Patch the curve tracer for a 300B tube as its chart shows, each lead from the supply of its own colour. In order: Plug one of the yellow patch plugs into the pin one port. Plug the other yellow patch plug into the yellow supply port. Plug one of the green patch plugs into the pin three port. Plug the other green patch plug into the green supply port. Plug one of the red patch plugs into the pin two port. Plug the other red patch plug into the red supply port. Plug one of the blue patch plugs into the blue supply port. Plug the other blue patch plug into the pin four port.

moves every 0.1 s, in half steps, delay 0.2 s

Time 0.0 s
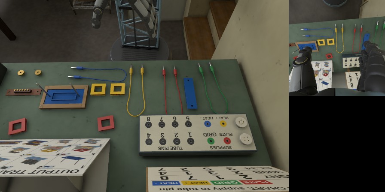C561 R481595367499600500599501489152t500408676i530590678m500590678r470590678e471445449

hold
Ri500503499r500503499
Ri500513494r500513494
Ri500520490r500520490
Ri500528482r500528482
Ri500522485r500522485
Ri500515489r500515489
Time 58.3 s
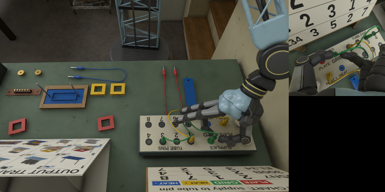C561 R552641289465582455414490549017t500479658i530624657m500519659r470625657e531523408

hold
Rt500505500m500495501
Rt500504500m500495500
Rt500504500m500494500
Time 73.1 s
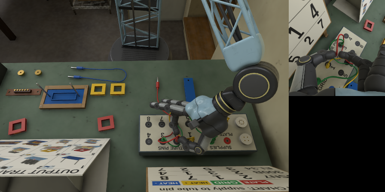C561 R522640290447582479450490586006t500484658i530625657m500514660r470625657e516536401

Rt500501500m500495500
Rt500499499m500494499
Rt500501499m500498499
Rt500509495i500496503m500488492r500498502
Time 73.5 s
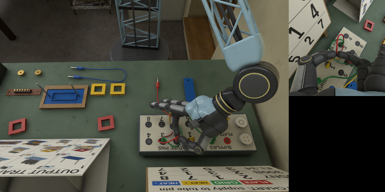C561 R523640290447582479450490586001t500486659i530625657m500510661r470625657e516536401

Rt500516491i500493506m500479485r500494505
Rt500520487i500493506m500472478r500492507
Ri500492506r500492506
R498506501t500520487i500492506m500471477r500492506
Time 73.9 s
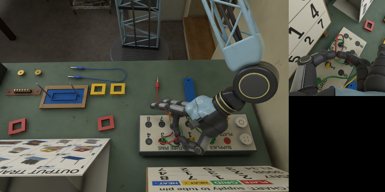C561 R522640290447582479450490586000t500486658i530623659m500508661r470624657e516536401

R496514502i500492506r500492506
R496524502i500492505m500470477r500492505
R496530500i500492505r500492505
R494536501i500492505r500492505
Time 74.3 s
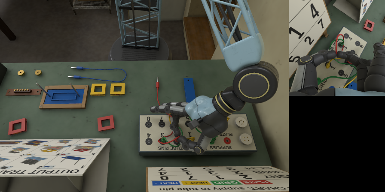C561 R522641290447582479450490586000t500487658i530612667m500509661r470613666e516536401

R494536501i500492505r500492505
R495530503i500492504r500493504
R495530503
hold
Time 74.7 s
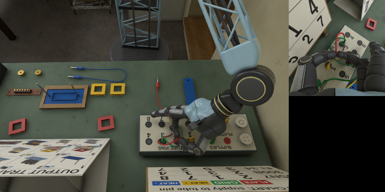C561 R523644290448582478450490586000t500487658i530604672m500509661r470605672e517539401

Ri500497501r500498501
hold
R495526503t500517489i500501500m500473480r500501499
R495518503t500505495i500513493m500488490r500512493e507510501
R496510502t500492500i500521488m500507498r500516490e507504501
R498502501t500487502i500520487m500515500r500516490e504502500
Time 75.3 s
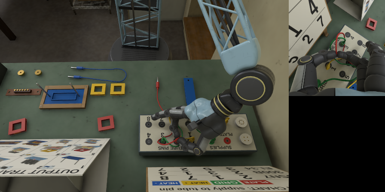C561 R523644290448582478450491586000t500487658i530596676m500509661r470598675e516539401

R508484503t500486503i500516489m500518502r500515489
R522464509t500490501i500511491m500512502r500512490
R531442523504498498500t500496499m500504500
R529434541512492497500
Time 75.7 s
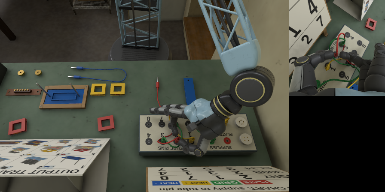C561 R523644290448583479450490586020t500477658i530618663m500521660r470617664e517539401

R513446558521484492500m500499500
R489470574527474487500
R472490585532468484500e421398507
R461496594537464480500e405406511
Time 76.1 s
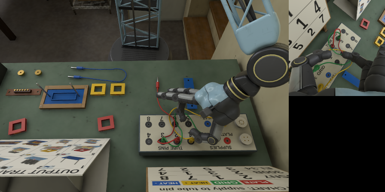C561 R528632298451585482444485582028t500473657i530624657m500525660r470624657e516522403

R459502607540458476500
R455510613540454472500
R453516614539454470500
R454522611535454467500
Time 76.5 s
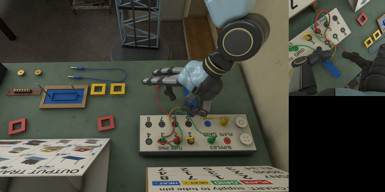C561 R522631318466594492423476559028t500473657i530625657m500524660r470624657e497501405

R458530610533452466500
R459542600529456468500e376514509
R464554586524462471500e395530504
R479558557515476480500
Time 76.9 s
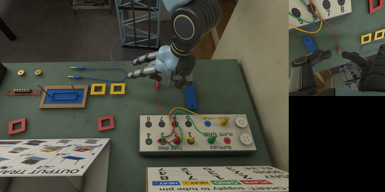C561 R513636342486599507404485523028t500473657i530625657m500524660r470624657e469494408

R489552528508490489500
R499532507
R500514500
R497502499500500500500
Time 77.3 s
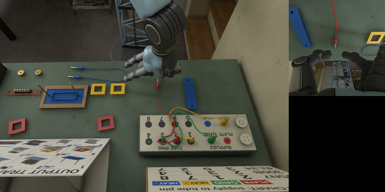C561 R509647355498599517400498503028t500473657i530625657m500524660r470624657e455500408

R498500501
R500502500
R502516499513502505500
R499536498531504509500
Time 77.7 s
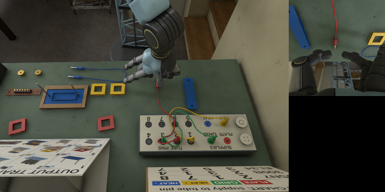C561 R508648355499598518400498503028t500473657i530625657m500524660r470624657e454502407

R501564497538506510500
R504582498533504508500
R501576502521502506500
R501556502
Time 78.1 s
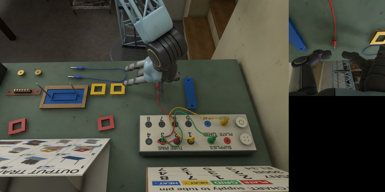C561 R508655355495594534400493505028t500473657i530625657m500524660r470624657e459516402

R500530500e513520496
R500512500498500501500
Rt500500501
Rt500500502
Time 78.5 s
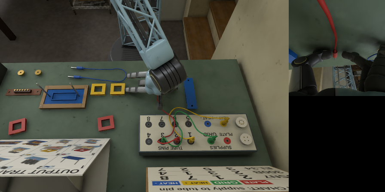C561 R509667355493590543401490505027t500474657i530625657m500524660r470624657e464531398

Rt500499502m500499500
Rt500502502m500495500
Rt500503501
Rt500503501m500495500
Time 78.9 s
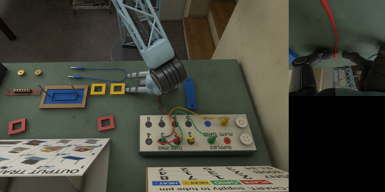C561 R509667355493590543401490505026t500474656i530625657m500524660r470624657e464531398

Rt500503501m500495500
Rm500495500
Rt500503501m500495500
Rt500503501m500495500
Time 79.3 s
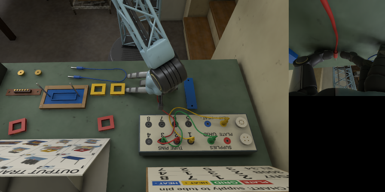C561 R509667355493590543401490505018t500477657i530625657m500519660r470624657e464531398

Rt500503501m500495500
Rt500503501m500495500
Rt500500501m500499500
Rt500504498i500498502m500492495r500498502
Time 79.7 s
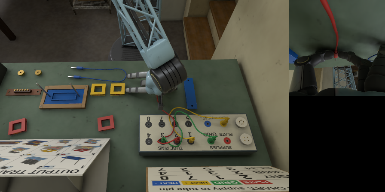C561 R509667355493590543401490505009t500480657i530625657m500513660r470624657e464531398

R496504502t500511494i500495505m500481487r500495504
Rt500517490i500493506m500473479r500493506
Ri500492507m500473480r500492506
Rt500518490i500492506m500471480r500492506
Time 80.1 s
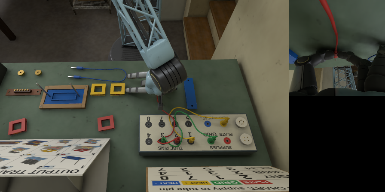C561 R509668355493590543401490505007t500481656i530623658m500511660r470623658e464531398

Ri500492506r500492506
Ri500492506r500492505
Ri500492506r500492505
R498502501r500492505
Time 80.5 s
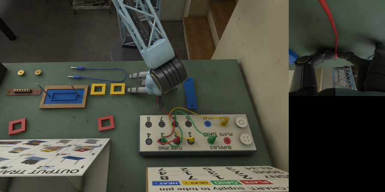C561 R509667355493590543401489505006t500481657i530617664m500511660r470613665e464531398

R498486501i500492506r500492505
R501464502r500492504
R508430494493500499500m500472479r500491504
R518406482485500501500t500514491i500496502m500477483r500491504
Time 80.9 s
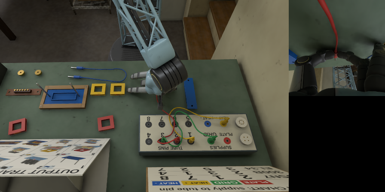C561 R509667355492590543401489505006t500481657i530613667m500511661r470604672e465530398

R537398462471502505500t500511494i500496503m500482488r500492504
R557410443457502508500t500508496i500498501m500486491e547390524
R571416435451502508500t500510494i500497502m500483489r500498501e565392528
R571418435448502507500t500512493i500499501m500480487r500501500e574398533
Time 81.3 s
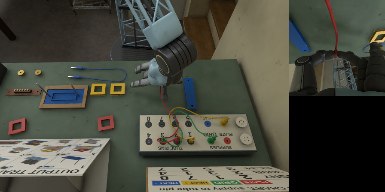C561 R512650350491594532401488507006t500481657i530606671m500511661r470594676e464513402

R569420431445502507500t500514492m500478484r500502499
R571424430444502507500t500516491i500501499m500475482r500502499
R570438433445504507500t500518489i500503498m500473479r500502499
R566454435447504506500t500518488m500472478
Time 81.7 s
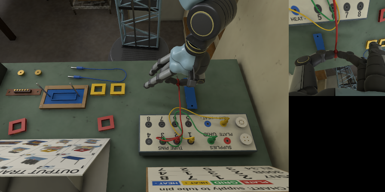C561 R525634337486599501402486512006t500481658i530605672m500511661r470592677e479492408

R560466435450502507500i500499500
R561478437452502506500i500499501
R562488439451502504500
R560496440451500504500i500498501
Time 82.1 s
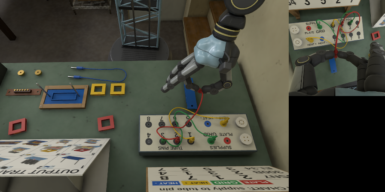C561 R541621320481590461403488520006t500481658i530606671m500511661r470594676e500482415

R559502438450500507500i500501499
R559506438450502507500
R560514435449502505500
R558524436448500503500
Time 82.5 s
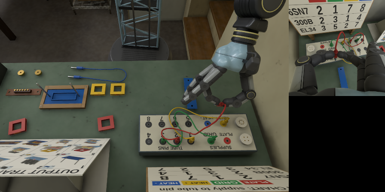C561 R552619308479574436403493523006t500481658i530603673m500511661r470594676e523486419

R550542447457498503500
R532562469472498502500
R512570488485500501500
R498564496
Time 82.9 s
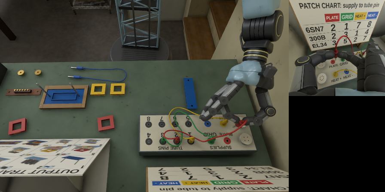C561 R564622295477548415403498526006t500481658i530602674m500511661r470594676e541505418

R496546497t500517489m500473479
R497524499t500514491i500504497m500477484r500497501
Rt500512494i500502499m500480488r500494502
Rt500510496i500503498m500484491r500496502
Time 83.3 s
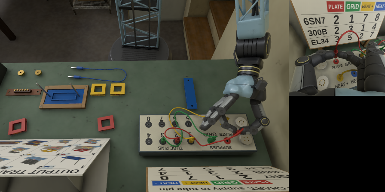C561 R567636292477540411403500526006t500481658i530602674m500511661r470594676e544519416

Rt500510495i500505497r500500501
R497504499501500502500i500505497r500503499
R495510494505500502500
R493514490505500502500
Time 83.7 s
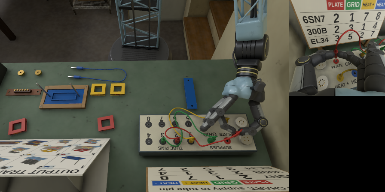C561 R567636292477540411403500525006t500482658i530602674m500511661r470590678e544520416

R495516494
R497516499
R500516500i500501499r500501499
R498516501501500502500
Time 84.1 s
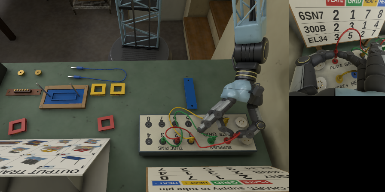C561 R566639290476542412403498526006t500482658i530606671m500511661r470593677e544522415

R498514505
R499510507502500504500
R497510504t500512494m500481488r500501500
R498510501t500514492i500505497m500478485
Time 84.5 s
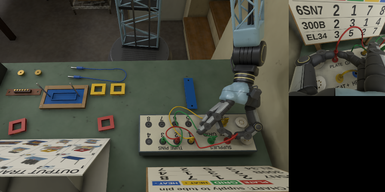C561 R566642290476542413403497525006t500482658i530604673m500511661r470593676e544525414

R498510501t500516491m500475483
R496510502t500518489m500473480
R498510501500500500500t500520488m500470478
Rt500521487m500469477
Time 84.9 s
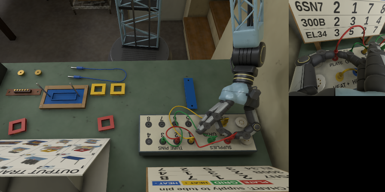C561 R566644291475542413403496525006t500481659i530605672m500510661r470595676e544526414

hold
Rm500469476
R496508500508502498500t500519487i500502499m500471478r500502499
R496506500521502497500t500512492i500505496m500483487r500506497
R496500500533502495500t500502497i500510493m500500496r500516491
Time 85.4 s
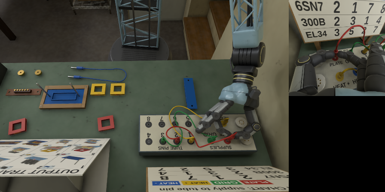C561 R566644291475542413403496525005t500482659i530608671m500511661r470595676e545526414

R496492497538502495500t500498499i500517486m500508498r500522487
R497486493538502495500t500497499i500517486m500509499r500522486
R498480492537502493500i500512490m500509501r500517488
R500478491539502492500i500507494m500504501
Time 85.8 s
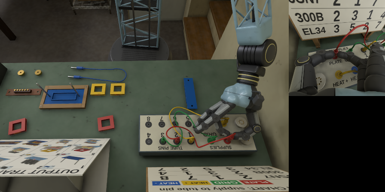C561 R566645291475556421404494526006t500481658i530611668m500511660r470604671e538522412

R500480491539502492500i500505496m500500501r500503497
R500486491532502493500i500501499m500499500
R500492496518500496500t500500501r500502498
Ri500501499r500504496
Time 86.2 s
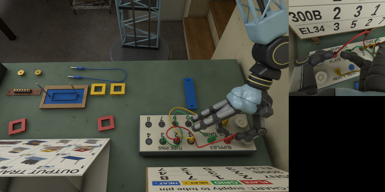C561 R566642290476578442404490526017t500479657i530624657m500519660r470623658e525522406

Rt500501500
hold
hold
R500498500t500501500m500499500r500503498
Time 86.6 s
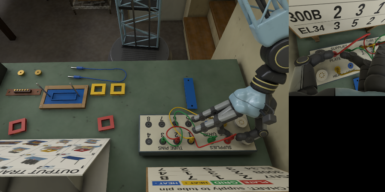C561 R566641290477582448404490526016t500479658i530623658m500519660r470622659e522524404

R502496499t500505500m500495500
hold
Rm500495500
Rt500504500m500495500
Rm500495500
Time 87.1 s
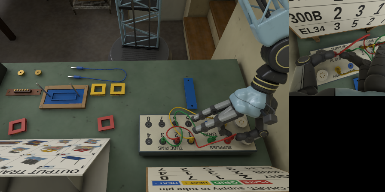C561 R566640289477582448404490526010t500482658i530623658m500515660r470624657e522524404

R499508498t500504500m500495500
R499516498t500501500m500495500
R497524499t500500499m500499500
R497528499t500507496i500499500m500489494r500497503e509518500
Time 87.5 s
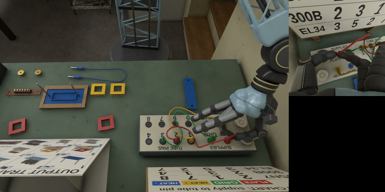C561 R566641289477582448404490526002t500485658i530623658m500510660r470624657e522525404

R496532502t500514492i500496503m500479486r500493506
R496538502t500519489i500493506m500472480r500493506
Ri500493505r500492506
Ri500495504r500492506
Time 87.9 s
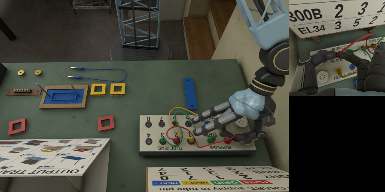C561 R566643289478582448404490526001t500485657i530619662m500510659r470622659e523526404

Ri500495503r500492506
Ri500494504r500492505
Rr500492505
Ri500494504r500492505
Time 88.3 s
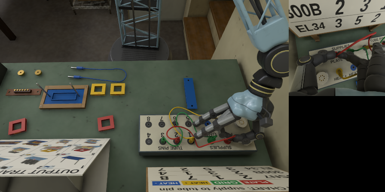C561 R566645289478582448404490526001t500486657i530611668m500510660r470613666e523528404

Rr500492505
R495522498r500492504
R495526498
R493528499
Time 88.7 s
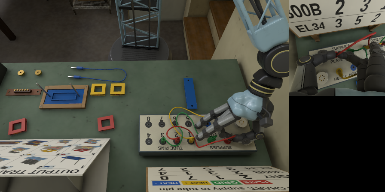C561 R566645289478582448404490526001t500486657i530605672m500510660r470603672e523528404

Ri500501499r500496502
hold
Ri500500499r500497501
Ri500498501
R495524498t500514492i500501499m500476484r500504498
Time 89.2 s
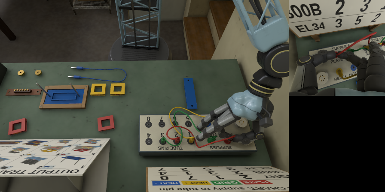C561 R566645289478582448404491526001t500486657i530604672m500510659r470595676e523528404

R496516500t500502498i500512493m500493494r500516491
R498508501t500490502i500516489m500509500r500526484
R498500501t500488501i500514490m500514501r500521487
R503482512t500486502m500517502r500514490
R509462522i500507494m500510502r500508493
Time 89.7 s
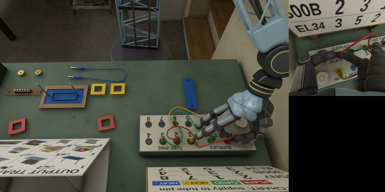C561 R566645289478583448404490526002t500485656i530614666m500510658r470608669e523528404

R502444541501494502500t500496501m500503501
R487438555504488503500t500500501m500499500
R453450558507476501500t500501500
R423474557510466502500i500505496e421398512
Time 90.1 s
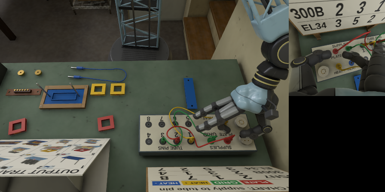C561 R567639294478582448403490524030t500472658i530617664m500525660r470623658e522519406

R397494554511458504500t500501500e406410512
R392500557511454504500i500505496e400422513
R388500557509452505500i500505496e394430516
R386498558508450507500e398438518
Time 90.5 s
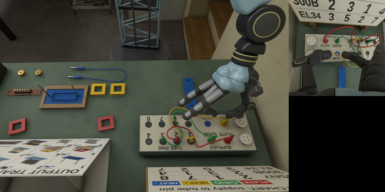C561 R554632306488585448401487501028t500473658i530620661m500524660r470625657e508497409

R386500558508452507500e403446520
R386500558506452508500
R386502558504452509500i500502498
R387504560504452509500
